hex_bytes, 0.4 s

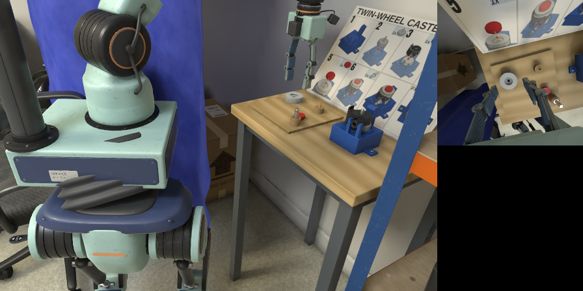R 246 346 959, 0 100 -1, 48 0 -88, 67. Base. Camera 1250, 1 52 85, 100 -2 0

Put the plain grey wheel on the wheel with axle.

8077C78FE800800800835800800800
